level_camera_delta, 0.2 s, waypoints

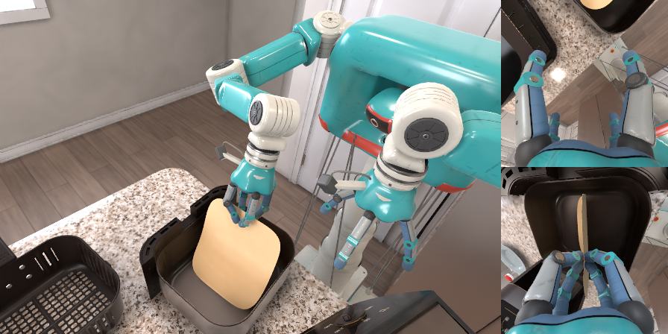R 24 467 387, -18 94 -29, 97 22 10, 5, tips 0 -10 122, 8 0 122, 0 9 122, -10 0 122. L 215 382 298, 0 100 0, -72 0 69, 126, tips 0 73 123, 73 0 123, 0 -73 123, -73 0 123. Camera 1543, 6 65 76, 100 -9 0

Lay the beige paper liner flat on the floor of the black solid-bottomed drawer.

R500530500488500509496t500501499i497500498m500498499r501500499 L500500500
